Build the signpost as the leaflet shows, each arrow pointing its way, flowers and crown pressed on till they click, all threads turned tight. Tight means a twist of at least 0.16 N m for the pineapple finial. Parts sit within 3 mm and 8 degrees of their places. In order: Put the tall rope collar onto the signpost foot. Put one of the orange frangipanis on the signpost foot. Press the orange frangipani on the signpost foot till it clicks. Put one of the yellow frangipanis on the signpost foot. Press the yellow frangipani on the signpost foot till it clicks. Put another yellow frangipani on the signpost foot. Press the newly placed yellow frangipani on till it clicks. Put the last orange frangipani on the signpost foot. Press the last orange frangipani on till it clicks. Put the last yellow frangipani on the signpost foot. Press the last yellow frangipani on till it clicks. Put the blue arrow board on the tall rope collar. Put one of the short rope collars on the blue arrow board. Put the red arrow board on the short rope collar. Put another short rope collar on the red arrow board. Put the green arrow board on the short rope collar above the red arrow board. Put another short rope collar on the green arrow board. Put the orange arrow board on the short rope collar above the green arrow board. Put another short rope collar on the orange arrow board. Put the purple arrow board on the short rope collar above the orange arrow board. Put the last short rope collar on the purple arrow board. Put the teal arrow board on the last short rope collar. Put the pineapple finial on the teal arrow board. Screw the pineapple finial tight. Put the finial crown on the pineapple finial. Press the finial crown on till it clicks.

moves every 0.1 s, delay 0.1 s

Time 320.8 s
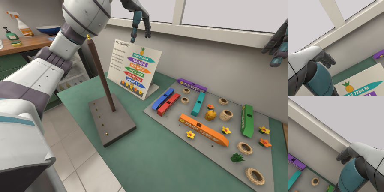C543 R611530336500600501560500580119t521486652i530630654m506630655e642523219 L496533408500600500439500420119t522514652i530370654m506370654e396549355 E537543

hold
E490500
E469500
E447499
E440499
E455499
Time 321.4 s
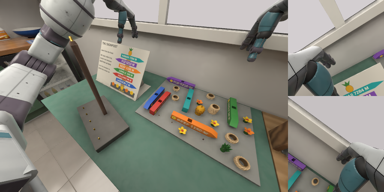C543 R595530350499600501549500587119t521486652i530630654m506630655e642523239 L471533406500600500451500413119t522514652i530370654m506370654e380549339 E529543

hold
hold
hold
hold
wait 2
R497498492
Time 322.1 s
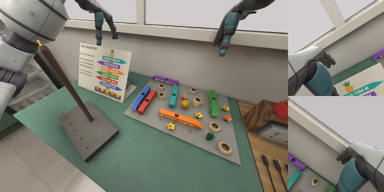C543 R580530361499600500538500593119t521486652i530630654m506630655e640523256 L449533402500600500462500408119t522514652i530370654m506370654e367549324 E522543

R493495483
R489491473
R487489467
R488490471e505492490
R492494480
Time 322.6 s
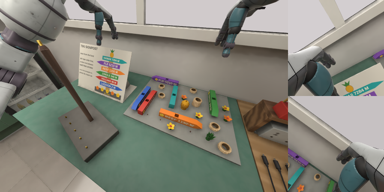C543 R575526349500600501538499593119t521486652i530630654m506630655e642521251 L449533402500600500462500408119t522514652i530370654m506370654e367549324 E522543

R496498490
hold
hold
hold
R500499499
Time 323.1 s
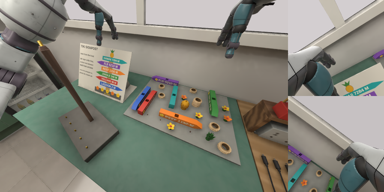C543 R574526345499600501538500593119t521486652i530630654m506630655e643520250 L449533402500600500462500408119t522514652i530370654m506370654e367549324 E522543

R500497499 L500497499
R500493500e497503505 L500493500e504499502
R499488500e495503507 L500488500e506496502
R499484500e495498506 L500484500e505491501
R500481499e495493504 L499480499e504486501
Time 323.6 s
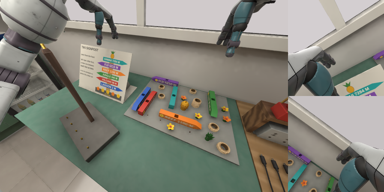C543 R574525346499600501538500593119t521486652i530630654m506630655e642523253 L450533402500600500462500408119t522514652i530370654m506370654e369551325 E522543

R500477499e495490505 L500477499e506485502
R500473500e494487506 L500474500501500500500e508483503
R500475500e494486504 L500476500e506482502
R499480500e496486502 L500479500e504482501
R500482500501500499500e497487501 L500481500e503483500
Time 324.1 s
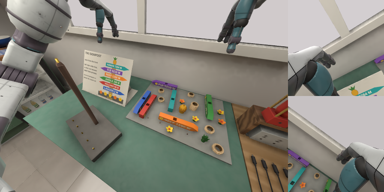C543 R575523348499600500538500593119t521486652i530630654m506630655e640528258 L451530404500600500462500408119t522514652i530370654m506370654e373553329 E522543

R500481500e497486501 L500481500e503483500
R500481500e497485501 L500481500e503483500
R500482500e497486501 L500481500e503483500
R500480500e496485501 L500479500e503482500
R500479500e497483501 L500479500e502481499
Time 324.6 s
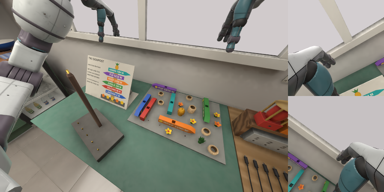C543 R576523350500600501538499593119t521486652i530630654m506630655e639531261 L451530407500600500462500408119t522514652i530370654m506370654e376554331 E522543

R500480500e497484500 L500481500e502482499
R499479500e496483501 L500480500e503482499
R499477500e496481500 L500477500e503479499
R500477500e497481499 L500476500e502477498
R501476499e497480498 L500477499e501478498
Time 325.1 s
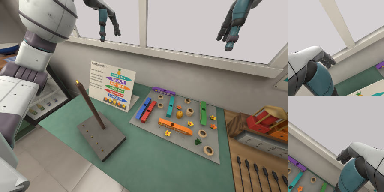C543 R576523353500600501538499593119t521486652i530630654m506630655e638533264 L453530410500600501462501408119t522514652i530370654m506370654e379555334 E522543

R500478499e497482498 L500478499e501480498
R500480499e497483498 L500480499e501481498
R499482500e497484498 L500481500e501482497
R499480500501500500500e496483498 L500480500501500500500e502482497
R500479500e496482497 L500478500e502480496
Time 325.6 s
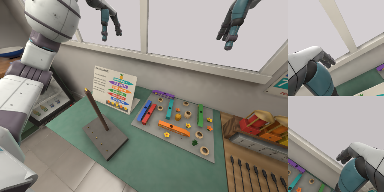C543 R578523356500600501538499593119t521486652i530630654m506630655e638535267 L454531413500600500462500408119t522514652i530370654m506370654e381555336 E522543

R500479499e496481496 L499479499e501479495
R500480499e495480496 L499480499e501478495
R500481500e494481495 L500481500e502479495
R500480500e493481495 L501480500e503478494
R500480500e492481494 L501480501e503477493
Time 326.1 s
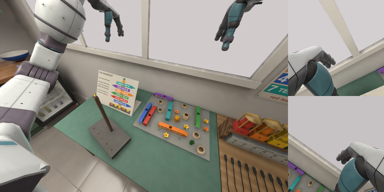C543 R581526363500600502538498593119t521486652i530630654m506630655e637538271 L457533420500600501462501408119t522514652i530370654m506370654e386557340 E522543

R501484501e492483493 L500484501e502479492
R500490501499500500500e492486492 L500489501499500500500e502482491
R500495502e492492494 L500495501e503488492
R501499503e493500498 L501499502e503495496
R501505502499500500500e496507502 L501505503e503502499
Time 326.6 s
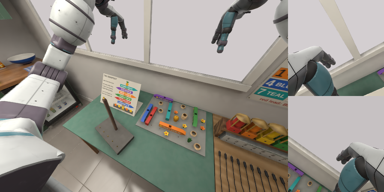C543 R585531373500600501538499593119t521486652i530630654m506630655e637545277 L461539430500600500462500408119t522514652i530370654m506370654e391561346 E522543

R501504502
L500497500500500500500
hold
hold
B499499501
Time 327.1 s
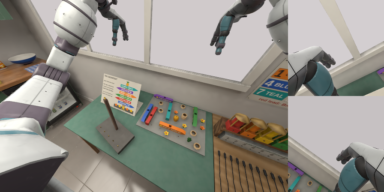C543 R585534374500600500538500593119t521486652i530630654m506630655e636547278 L461541430500600499462499408119t522514652i530370654m506370654e391562346 E522543

L500498500 B496495506
B490488515
B484481525
B479475532
B475470537
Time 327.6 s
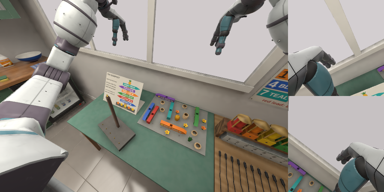C543 R585534373500600500538501593119t521486652i530630654m506630655e636546276 L461542430500600499462499408119t522514652i530370654m506370654e392562344 E522543

B472467541
B472466543
B473466542
B475469539
B479473534
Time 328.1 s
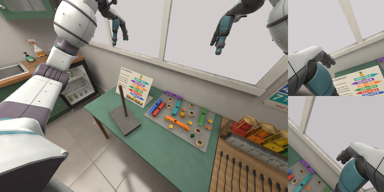C543 R585533374500600500538500593119t521486652i530630654m506630655e636546278 L461541430500600500462500408119t522514652i530370654m506370654e392562347 E522543

B483479527
B488486518
B494494508
hold
R499501504
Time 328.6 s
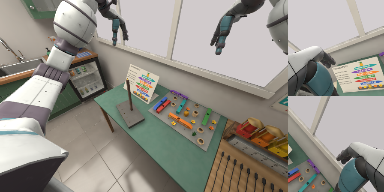C543 R585533374500600501538500593119t521486652i530630654m506630655e636547279 L461540430500600500462500408119t522514652i530370654m506370654e391562347 E522543

hold
hold
hold
hold
hold
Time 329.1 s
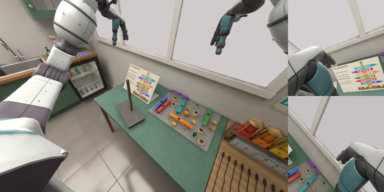C543 R585533373500600500538500593119t521486652i530630654m506630655e636546278 L461540430500600500462500408119t522514652i530370654m506370654e391562346 E522543

hold
hold
hold
L500499499i499500500m500503500
R500500499 Li497500500m500524497
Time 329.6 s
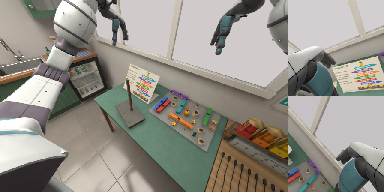C543 R585533373500600500538500593119t521486652i530630654m506630655e636546278 L461541430500600499462499408119t522514652i530370654m506370654e391562346 E522543

Li494500500m501557479
Li493500499m502567451
Lm502547445
Lm502519462
hold
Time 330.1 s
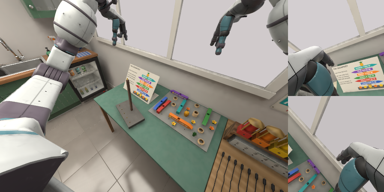C543 R585533373500600500538500593119t521486652i530630654m506630655e636547278 L461541430500600500462500408086t522514652i523373654m508442609e391562346 E522543

Lm500501495
Lt500499500i500501500m500500498
L505503499t500496501i500504500
L513507497500500499500t500493501i500507500
L524512493499499498500t500491501i499506499
